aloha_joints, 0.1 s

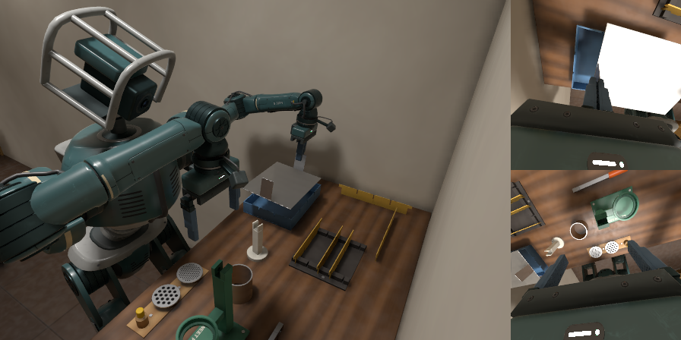R joints 123 19 -87 99 -57 98 -97, 352 -18 307, 0 0 -100, 0 -100 0, 110. L joints 95 111 -79 109 -82 109 4, 233 538 169, -6 -8 -99, 8 -99 7, 2. Torso joints 325. Base. Camera 739 -400 741, -51 69 -51, 80 60 1
[1.659, 1.937, -1.382, 1.903, -1.430, 1.902, 0.076, 0.02, 2.143, 0.330, -1.516, 1.731, -0.994, 1.707, -1.685, 1.00, 0.325, 0.000, 0.000, 0.000]

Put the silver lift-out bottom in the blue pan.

[1.471, 2.038, -1.326, 1.858, -1.404, 1.786, -0.068, 0.00, 2.144, 0.331, -1.515, 1.728, -0.992, 1.709, -1.686, 1.00, 0.324, 0.000, 0.000, 0.000]
